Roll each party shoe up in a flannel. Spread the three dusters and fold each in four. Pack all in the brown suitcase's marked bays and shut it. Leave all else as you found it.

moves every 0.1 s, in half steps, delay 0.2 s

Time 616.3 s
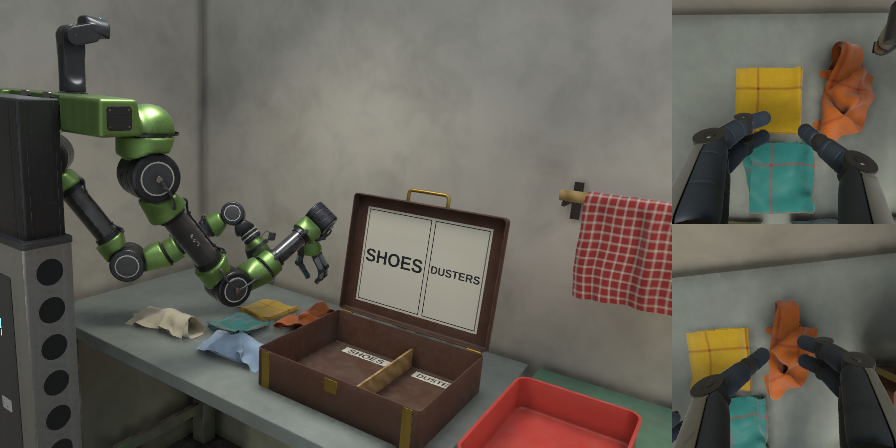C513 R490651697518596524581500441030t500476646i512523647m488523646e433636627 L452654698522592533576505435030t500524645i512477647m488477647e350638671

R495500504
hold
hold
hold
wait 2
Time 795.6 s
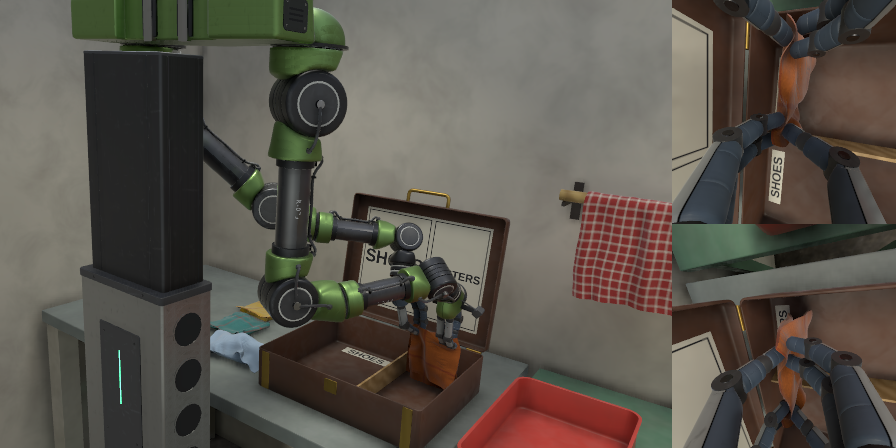C513 R578651583516595525444530423000t500492646i512511646m488507648e480603523 L559651597537593509444530423000t500507643i512492647m488488645e465574597

R473540466 L471540465
R474538465 L473538466
R473540464 L471538465500500500500
R474538465 L471538465
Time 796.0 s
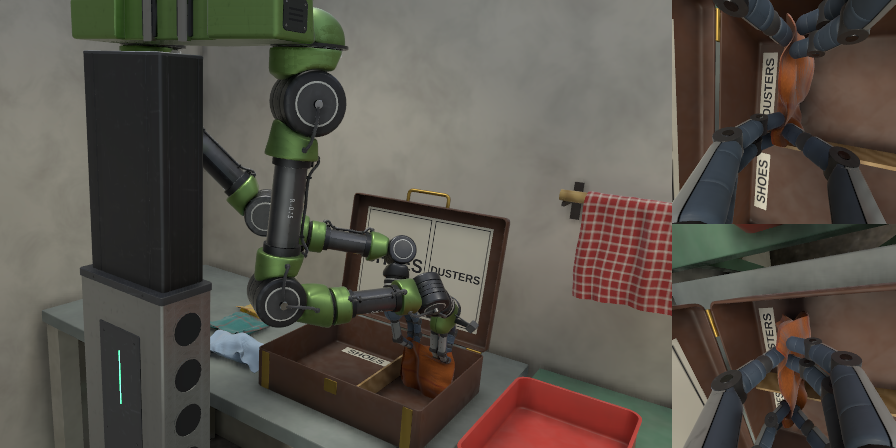C513 R574658577516595525444530423000t500492646i512511646m488507648e475603521 L555658592537593509444530423000t500507643i512492647m488488645e461577594

R474536465497500500500 L471536465
R474534465 L471536465499500502500
R476532466 L473532466
R474532468 L473530469
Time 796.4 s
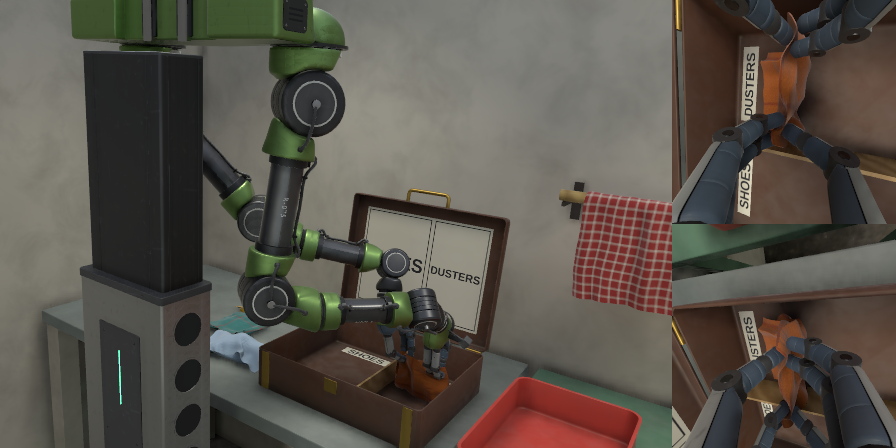C513 R570665571516596525444529423000t500492646i512511646m488507648e470602520 L550665586536593509444530423000t500507643i512492647m488488645e458581592

R478528470499500502500 L475528470
R478526473 L475526473497500500500
R481522475 L478522476
R483518479 L480518480
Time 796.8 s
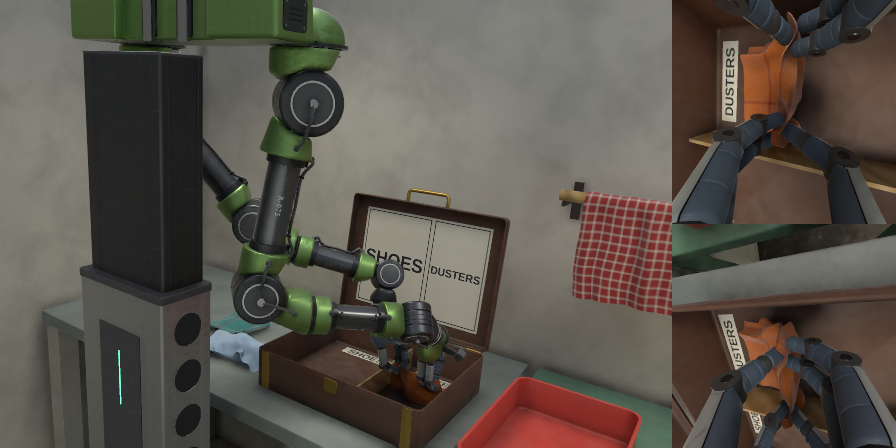C513 R566670566515596524444528422000t500492646i512511646m488507648e466601520 L546670580536593509444529423000t500507643i512492647m488488645e456583589

L487512487
L492504494
R497500498
hold
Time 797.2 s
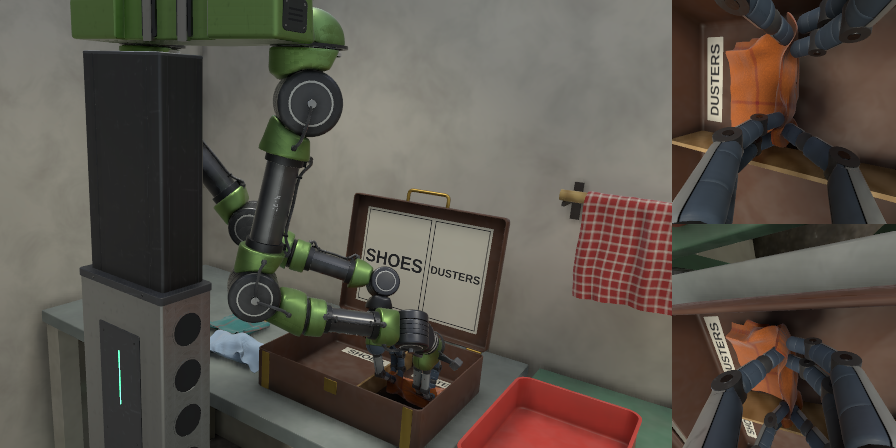C513 R564673563515596524444528422000t500492646i512511646m488507648e464601521 L544673577535593508444528422000t500507643i512492647m488488645e454584588

hold
L496498499
R497500498 L495502496
R495504494 L495504494
R493506489 L493506492
R493508489 L493506489
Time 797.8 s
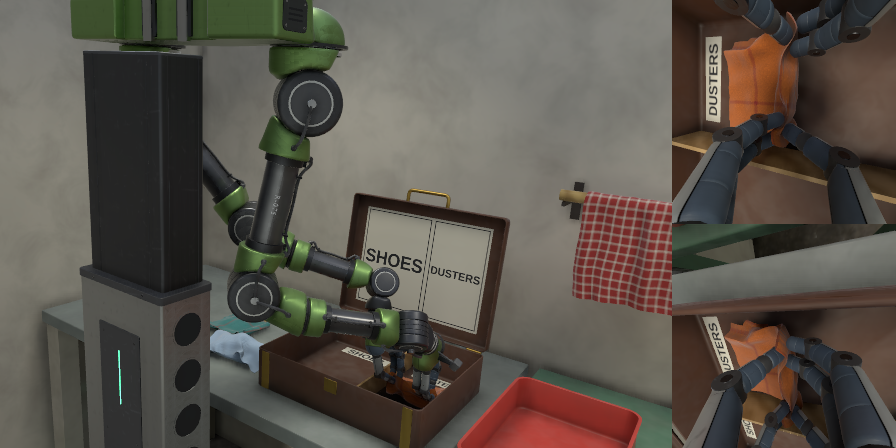C513 R564673562515596524444528422000t500492646i512511646m488507648e464601521 L544674577535593508444528422000t500507643i512492647m488488645e454584588

R493506489498500499500 L491506488
R493506489 L491506488
R493506489 L490506490
R493506489 L492506491
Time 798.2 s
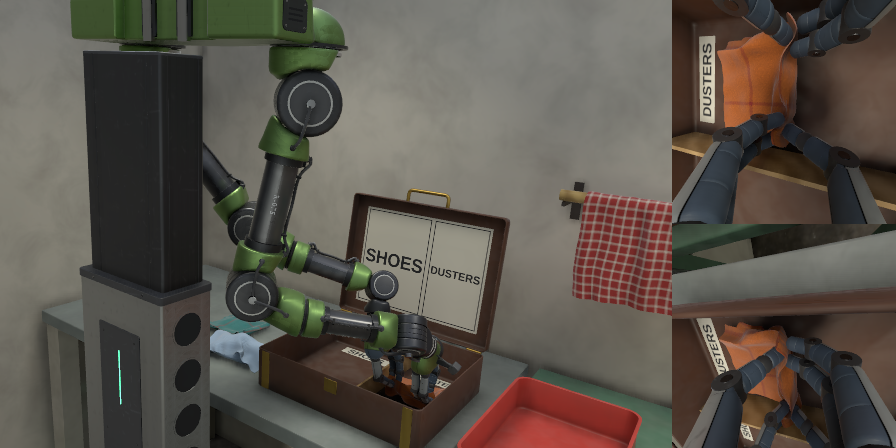C513 R563675561515596524444528422000t500492646i512511646m488507648e463601521 L543675575535593508444528422000t500507643i512492647m488488645e454584587

R493506489 L490506490
R494506488 L491506488499500502500
R493506487 L491506488
R491506488 L491504488
